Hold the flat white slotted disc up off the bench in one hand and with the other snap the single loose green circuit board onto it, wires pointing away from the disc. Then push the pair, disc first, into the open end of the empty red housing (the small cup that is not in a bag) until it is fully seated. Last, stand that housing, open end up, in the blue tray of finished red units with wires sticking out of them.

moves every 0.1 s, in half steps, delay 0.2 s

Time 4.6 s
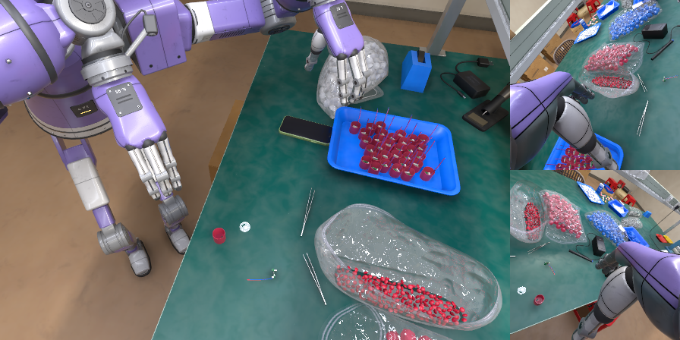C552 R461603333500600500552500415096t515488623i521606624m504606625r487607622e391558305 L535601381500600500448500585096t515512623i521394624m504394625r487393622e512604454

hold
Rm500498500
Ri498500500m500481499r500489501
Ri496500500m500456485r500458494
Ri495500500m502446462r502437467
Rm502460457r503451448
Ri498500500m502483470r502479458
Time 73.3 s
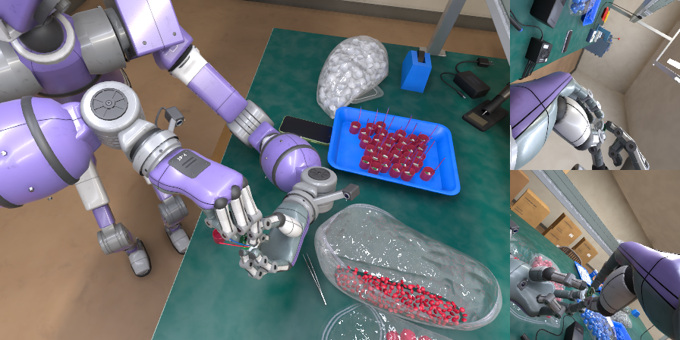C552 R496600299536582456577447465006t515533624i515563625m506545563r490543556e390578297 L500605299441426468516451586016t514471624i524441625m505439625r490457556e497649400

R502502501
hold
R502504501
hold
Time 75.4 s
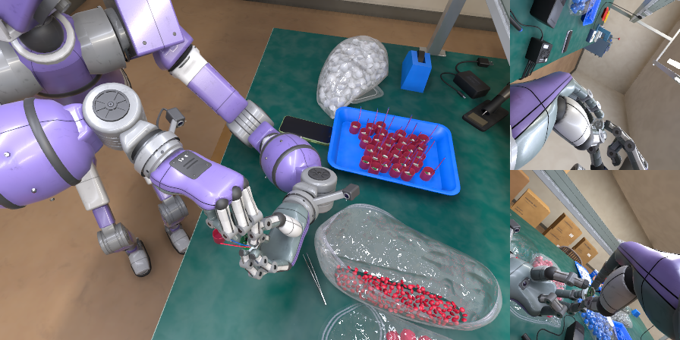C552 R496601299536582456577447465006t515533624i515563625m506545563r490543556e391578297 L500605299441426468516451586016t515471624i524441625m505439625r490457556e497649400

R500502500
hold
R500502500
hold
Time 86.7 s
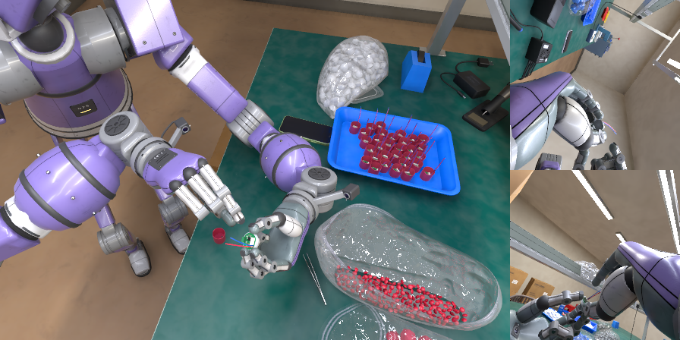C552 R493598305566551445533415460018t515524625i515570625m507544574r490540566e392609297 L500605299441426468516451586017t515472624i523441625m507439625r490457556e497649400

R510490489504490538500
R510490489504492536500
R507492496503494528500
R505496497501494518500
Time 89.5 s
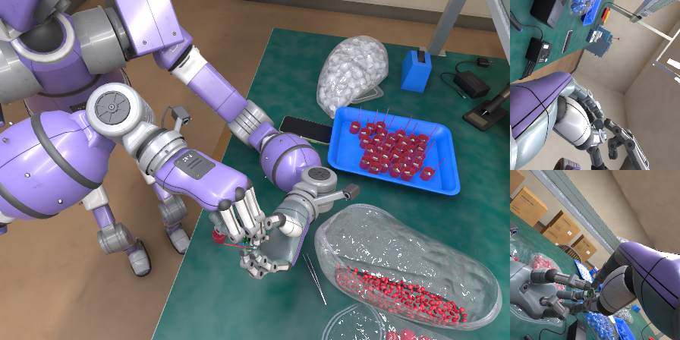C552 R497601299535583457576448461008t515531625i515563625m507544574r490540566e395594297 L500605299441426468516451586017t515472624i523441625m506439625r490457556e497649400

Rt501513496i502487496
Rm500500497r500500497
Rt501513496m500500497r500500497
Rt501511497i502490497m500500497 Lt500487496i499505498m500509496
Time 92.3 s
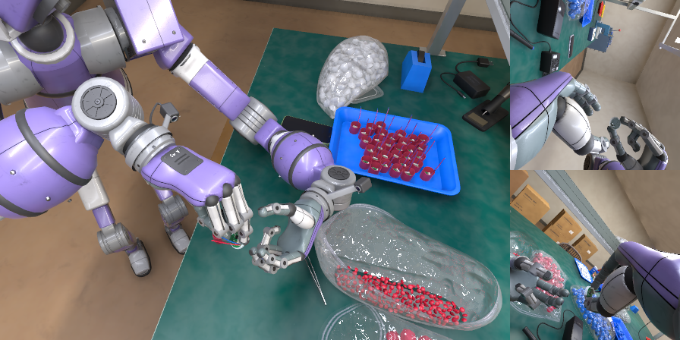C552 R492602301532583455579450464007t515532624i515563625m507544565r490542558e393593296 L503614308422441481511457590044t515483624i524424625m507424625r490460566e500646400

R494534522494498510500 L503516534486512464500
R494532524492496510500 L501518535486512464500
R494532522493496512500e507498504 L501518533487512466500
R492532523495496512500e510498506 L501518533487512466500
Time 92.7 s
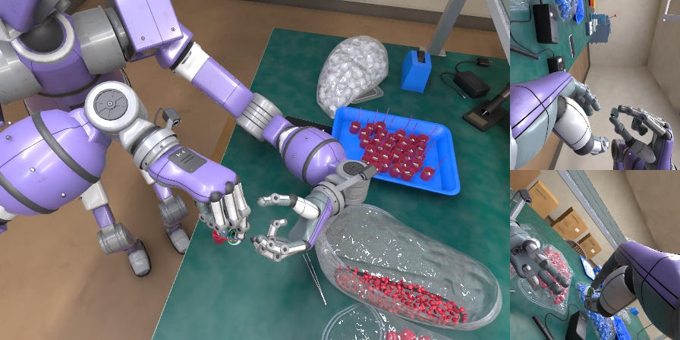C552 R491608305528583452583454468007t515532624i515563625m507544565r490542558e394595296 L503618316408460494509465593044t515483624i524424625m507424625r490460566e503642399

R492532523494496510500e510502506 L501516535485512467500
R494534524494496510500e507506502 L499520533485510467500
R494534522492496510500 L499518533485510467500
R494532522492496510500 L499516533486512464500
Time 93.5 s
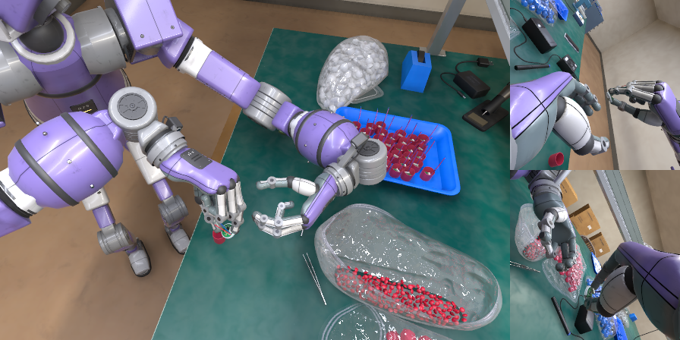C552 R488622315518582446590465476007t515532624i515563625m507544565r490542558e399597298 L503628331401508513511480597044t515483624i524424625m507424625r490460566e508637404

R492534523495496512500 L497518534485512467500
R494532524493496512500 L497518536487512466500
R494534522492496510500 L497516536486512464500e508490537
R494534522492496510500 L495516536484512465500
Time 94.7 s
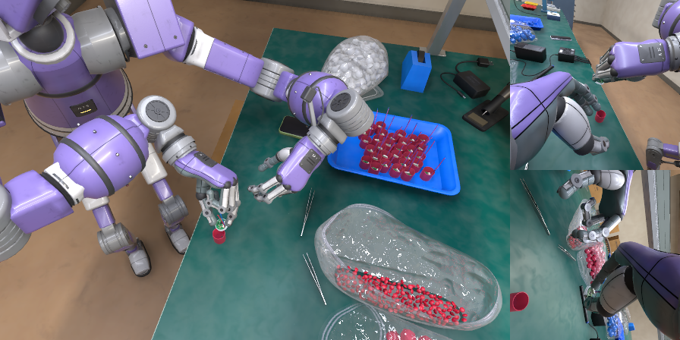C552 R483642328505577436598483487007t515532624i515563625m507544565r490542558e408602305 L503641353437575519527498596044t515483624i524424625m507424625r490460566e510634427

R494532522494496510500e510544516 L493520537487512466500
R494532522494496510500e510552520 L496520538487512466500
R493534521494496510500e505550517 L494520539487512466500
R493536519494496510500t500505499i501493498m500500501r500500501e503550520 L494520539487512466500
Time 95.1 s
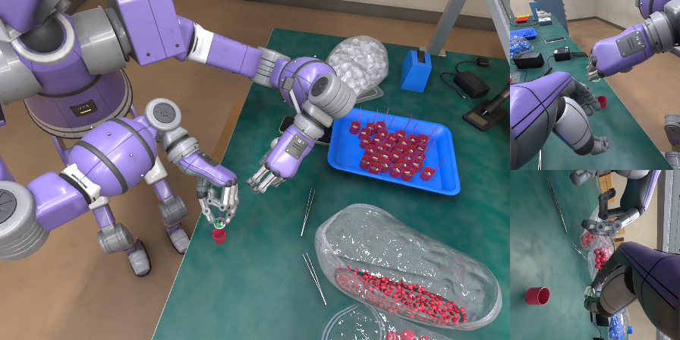C552 R482649333502574433599489491007t515532624i515563625m507544565r490542558e410610308 L502646361459590515535500594044t515483624i524424625m507424625r490460566e509633438

R495536514494498508500e501550518 L493522537485510467500
R498538509496498507500e496552518 L494522539485512467500
R499540504497498505500e492550517 L492522539487512466500
R499534502497498503500e489542513 L494518533490510472500
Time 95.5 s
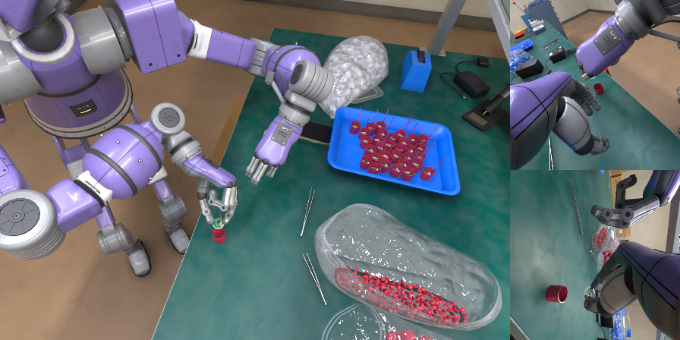C552 R481657336498571430600496493007t515531624i515562625m507544566r490542559e411620312 L502651369486599505543501590044t515483624i524424625m507424625r490460566e503634449

R500524500e490532511 L496514522493506481500
R500514500499500502500e494524508 L497508513495504489500
R500508500e493520506 L498504509498502492500
R500504500e495516503 L499502504499502496500
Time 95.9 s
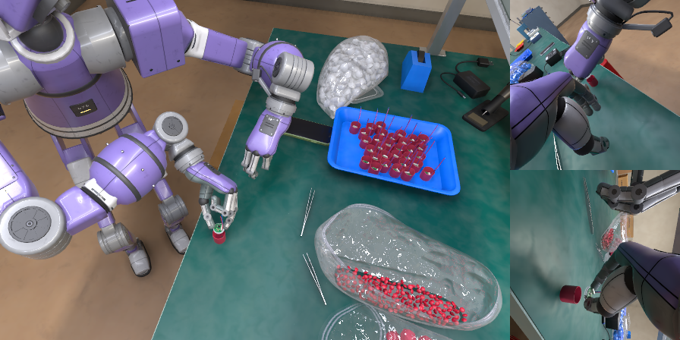C552 R481662336497570429600497494007t515531624i515562625m507544566r490542559e409627314 L502654373499600500547500588044t515483624i524424625m507424625r490460566e496638455

L501502502
hold
R500500500
hold
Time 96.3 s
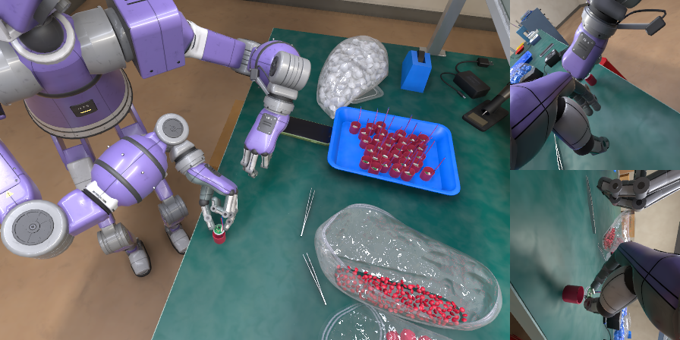C552 R481662336497570429600497494007t515531624i515562625m507544566r490542559e408629315 L502654374500600500548500588044t515483624i524424625m507424625r490460566e496639455

R500502500
R499506498501502502500
R499510496501504504500e496514507
R499510498e494520510
R500508500e494520508
R500506500e495514505
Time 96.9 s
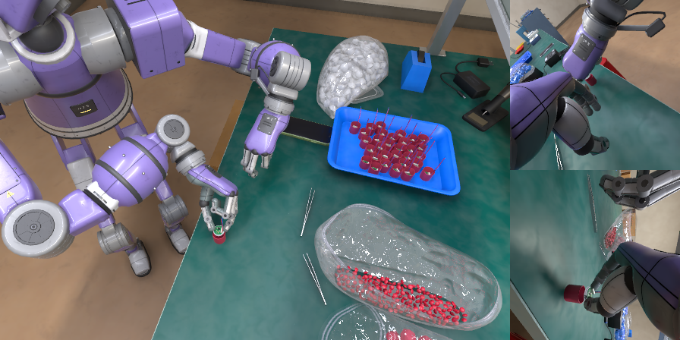C552 R480663335495570429600499492007t515531624i515562625m507544566r490542559e408632316 L502654374500600500548500588044t515483624i524424625m507424625r490460566e496639455

R500506500
R500504500
R500504500
R500504500
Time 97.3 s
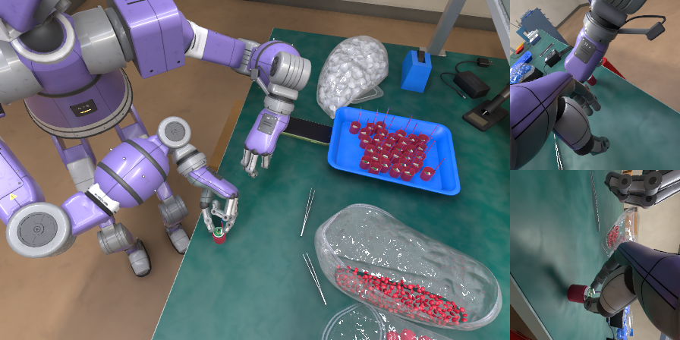C552 R481665335495570429600499492007t515531624i515562625m507544566r490542559e407634317 L502654374500600500548500588044t515483624i524424625m507424625r490460566e496639455

hold
R500504500
R500504500e495512505
R500506500e494518508
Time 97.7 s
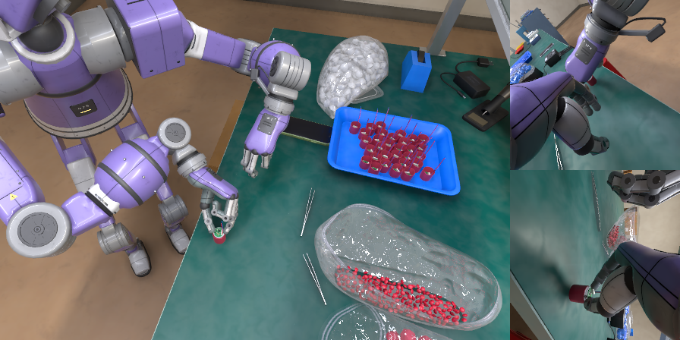C552 R481665335495570429600499492007t515531624i515562625m507544566r490542559e407634317 L502654374500600500548500588044t515483624i524424625m507424625r490460566e496639455

Re492518508
R499504498t502508498i501493498r500501499
Rt502509498i501492498m500500499
Rt503511497i502491497m500501498r500501498
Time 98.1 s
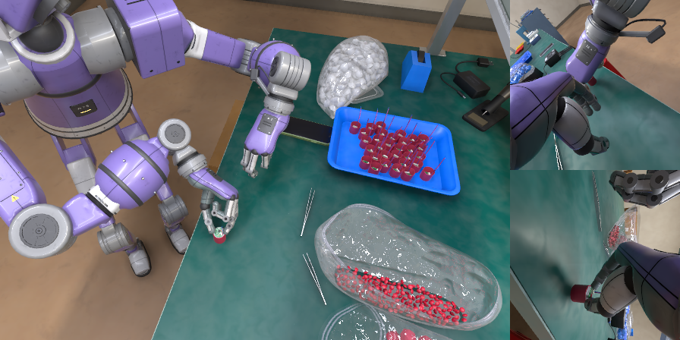C552 R481666335495570429600499492007t514531624i515562625m507544566r490542559e406637319 L502654374500600500548500588044t515483624i524424625m507424625r490460566e496639455

R500500500t503512497i502489497
Rt503513496i502488496m500501498r500500498
hold
hold
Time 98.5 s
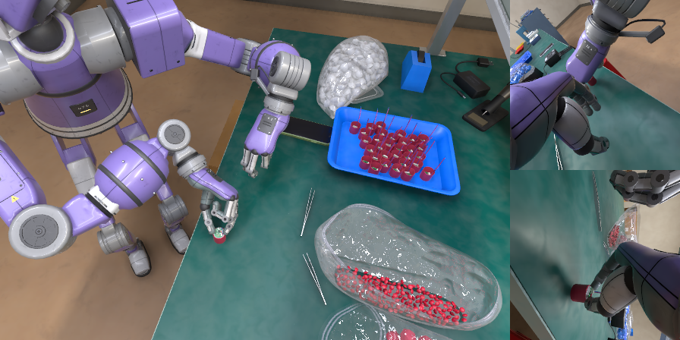C552 R480666335495570429600499492007t515532624i516562625m507545564r490543557e406637318 L502654374500600500548500588044t515483624i524424625m507424625r490460566e495639455

hold
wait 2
R500500500
hold
R499500498
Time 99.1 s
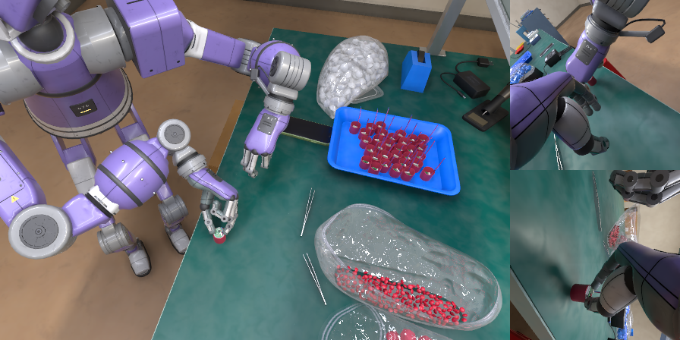C552 R480666335495570429600499492006t515532624i515562625m507545563r490543556e406637318 L502654374500600500548500588044t515483624i524424625m507424625r490460566e496639455

hold
R500502500494500502500
R501502502484500502500e508506512
R501504504480500501500e506518521
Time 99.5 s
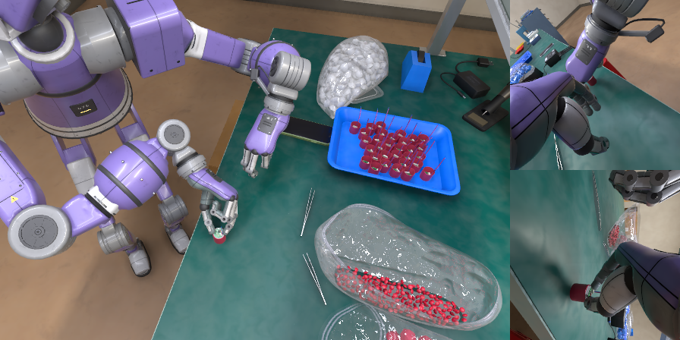C552 R480666335495569428600499492006t515532624i515562625m507545563r490543556e406637319 L502654374500600500548500588044t515483624i524424625m507424625r490460566e496639455

R499506504480500501500e501526527
R499504504480500501500e501526527
R499504504478500502500e499524527
R501504502484500502500e497520521
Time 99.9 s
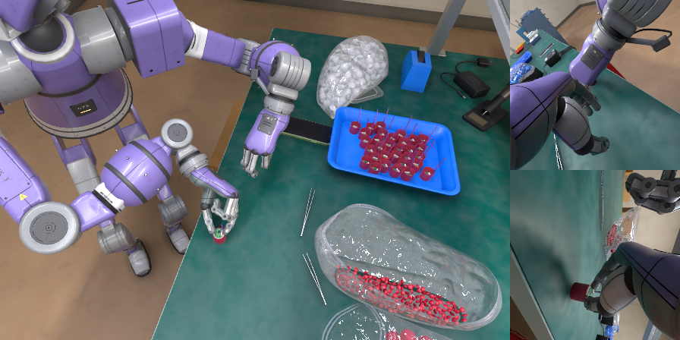C552 R480666335494558419600500492006t515532624i516562625m507545563r490543556e407641323 L502654374500600500548500588044t515483624i524424625m507424625r490460566e496639455

R501504502
Re492516508
R500504500
Re491512506
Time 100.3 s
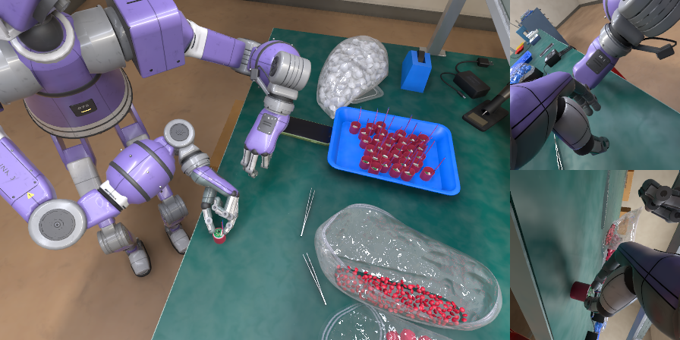C552 R480666336493552415600500492006t515532624i515562625m507545563r490543556e406644327 L502654374500600500548500588044t515483624i524424625m507424625r490460566e495639455

hold
hold
R500500500
hold
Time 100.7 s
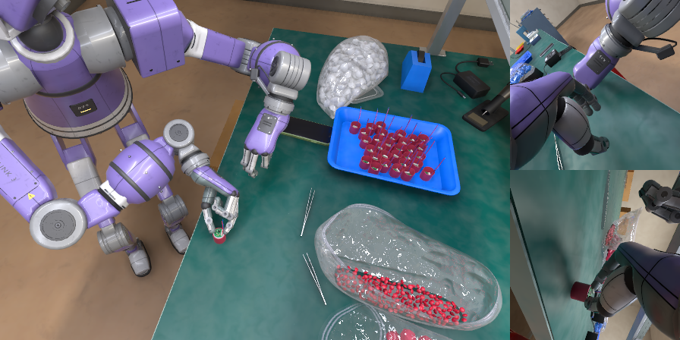C552 R480666336493552415600500492006t515532624i515562625m507545563r490543556e405646328 L502654374500600500548500588044t515483624i524424625m507424625r490460566e495639455

hold
hold
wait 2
Rt502509498i501491498
Rt501503499i501497499
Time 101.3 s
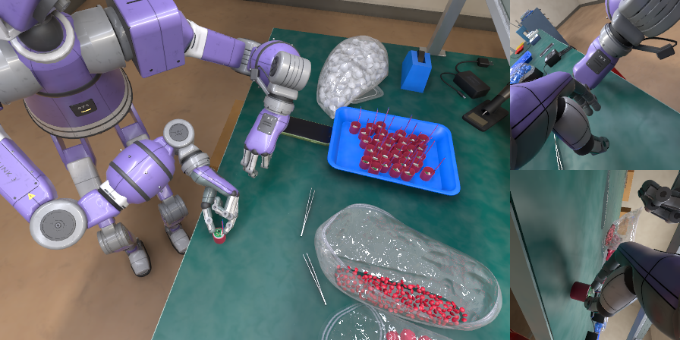C552 R480666336493552415600500492006t515532624i515562625m507545563r490543556e405645328 L502654374500600500548500588044t515483624i524424625m507424625r490460566e495639455

Rt500499500i500501500
R499502498t500499500
Rt500498500i500502500
Rt500498500i500502500
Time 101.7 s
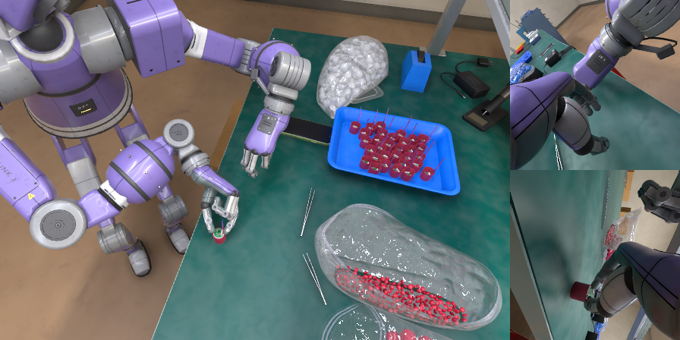C552 R480666336493552415600500492009t515531624i515563625m507545563r490543556e405645328 L502654374500600500548500588044t515483624i524424625m507424625r490460566e495639455

Rt500494500i500506500m500500502r500499502
Rt501491500i500509500m500501504r500499505
Rt501493500i500509500m500498507r500498506
Ri500503500m499498507r500498506
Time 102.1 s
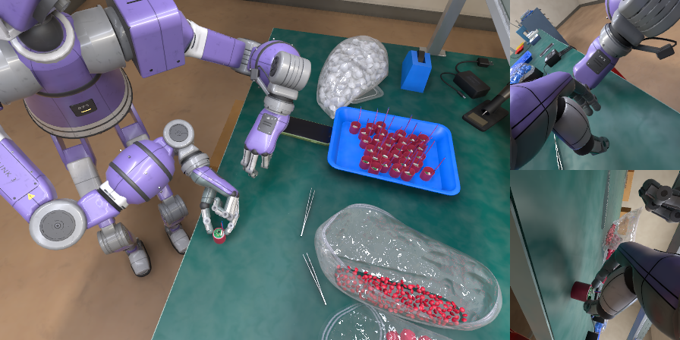C552 R480667336493553415600500492018t515525624i515569625m507546565r490542558e405646327 L502654374500600500548500588044t515483624i524424625m507424625r490460566e495639455

R501496502m499498506r500499505
R502478506i500498500e504502507
R501458512m500500502e511498510
R502442516r500500501
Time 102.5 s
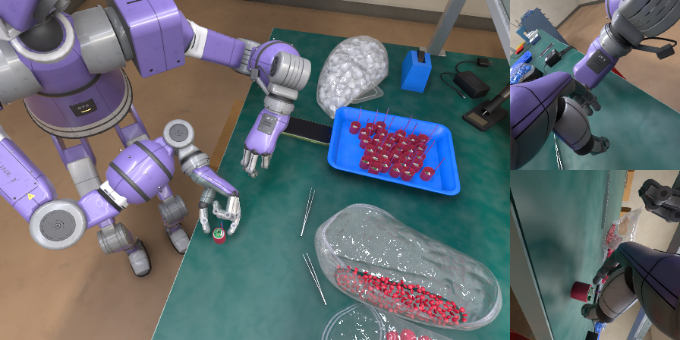C552 R480665336493553415600500492022t515521624i515573625m506543573r490540565e406646328 L502654374500600500548500588044t515483624i524424625m507424625r490460566e495639455

R502432516504502499500
R503438512514506498500
R501450504524508498500e521478501
R501462498531512498500m500500501e518474491
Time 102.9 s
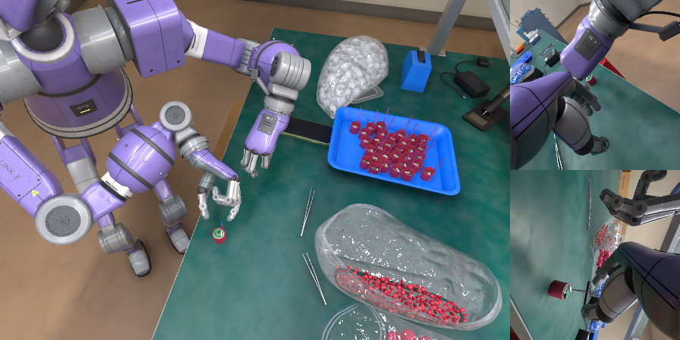C552 R481652339492556418600500490022t515521624i515572625m506543573r490540566e410643330 L502654374500600500548500588044t515483624i524424625m507424625r490460566e495639455

R501464496534512497500e516472490
R501472498528510497500e511480493
R501480498520508497500e507484494
Re505492495 L500500500
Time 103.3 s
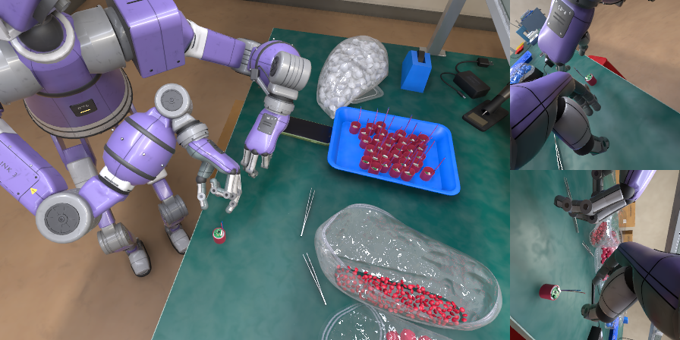C552 R481646339488574434598500483022t515521624i515572625m506543574r490540566e413638328 L502654374500600500548500588044t515483624i524424625m507424625r490460566e495638455

hold
R500500500500500500500
hold
Rt500501500i500501500
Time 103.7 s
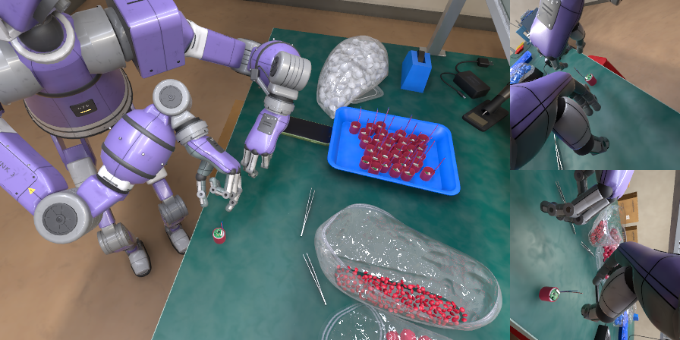C552 R481645339487576436598500481022t515521624i515572625m506543574r490540566e414637328 L502654374500600500548500588044t515483624i524424625m507424625r490460566e496639455

Rt515505501i500509501m500502504r500500501
Rt540526493i501531497m498511532r500499515
Rt550546477i507556483m497554551r497525547
Rt534560461i508551478m498598527r493576547
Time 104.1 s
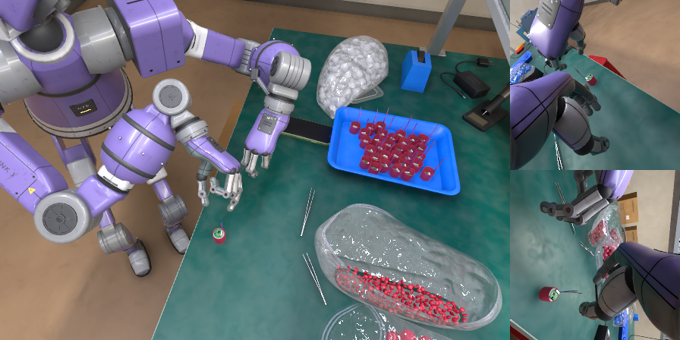C552 R481645339487576436598500481021t534528625i515585626m506544585r490539570e414637328 L502654374500600500548500588044t515483624i524424625m507424625r490460566e496639455

Rt500560455i509534479m500595492r493597517
Rt486540469r496578482
Rt491517486i503507493m501511492r500527486
Rt496503499i502499501m501491507r500505495
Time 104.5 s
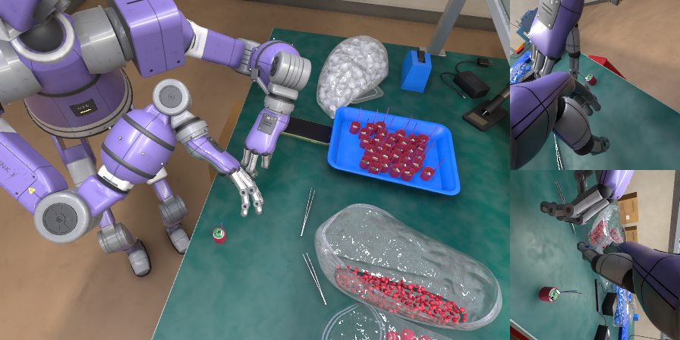C552 R481645339487576436598500481030t562599577i525639602m504648607r483634608e414637328 L502654374500600500548500588044t515483624i524424625m507424625r490460566e496639455

Rt497492510i503492507m500450522r501473515
Rt490485517i502479517m501406498r504422509
Rt481480517i502475517m501409456r507404469
Rt479483510m500446442r506433444
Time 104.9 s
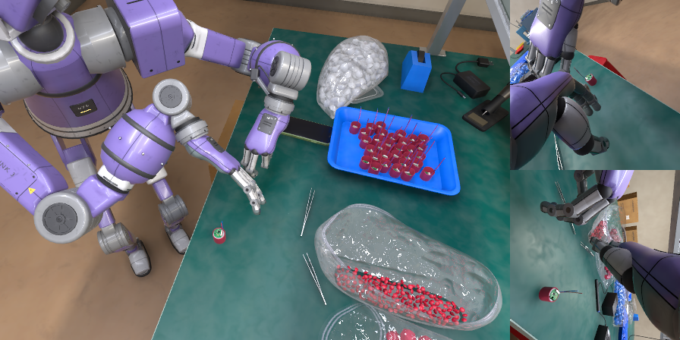C552 R481645339487576436598500481001t554595585i528631609m505593626r484603620e414637328 L502654374500600500548500588044t515483624i524424625m507424625r490460566e496639455

Rt485490505i500489505r503479450
Rt494497499m500499488
Rt499498500m500500494r500501492
R501500502502500499500t500498501m500501495e500490492
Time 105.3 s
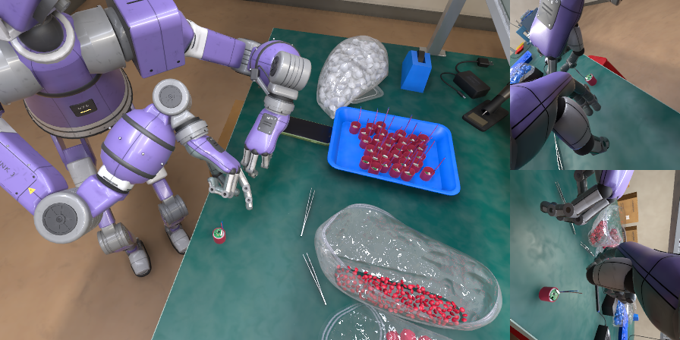C552 R481645339487576436598500481000t533580595i529611621m505539569r490537561e414637328 L502654374500600500548500588044t515483624i524424625m507424625r490460566e496639455

R492500500510502499500t500498501e505444455
R481500497518506499500e498434438
R469500492526512497500e485456446
R464500495532512497500e476486465
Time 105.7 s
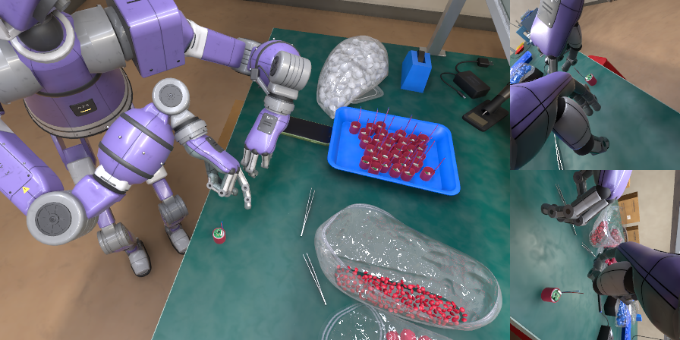C552 R479645339487579441598501479000t533578595i529610621m505540564r490538559e413629321 L502654374500600500548500588044t515483624i524424625m507424625r490460566e495639455

R464498495536514496500e469498469
R464500495536514496500e467502470
R463502493534514497500e463504469
R463500493534512497500e461504469
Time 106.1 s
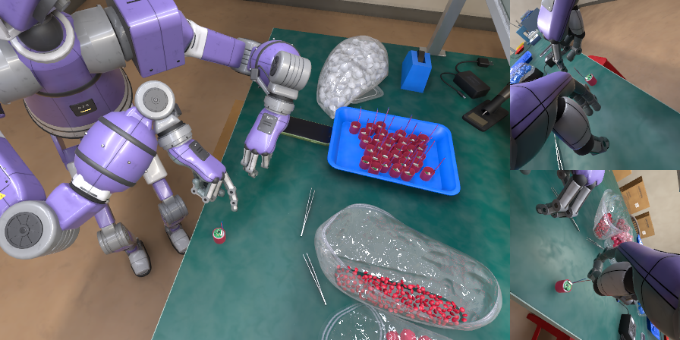C552 R472646339485592463596504471000t533578595i529610621m505540564r490538559e407628314 L502654374500600500548500588044t515483624i524424625m507424625r490460566e495638455

R463500493534512497500e457506470
R461502494536512496500e452506469
R465506495534512497500e450504470
R473514493531512498500e449502472
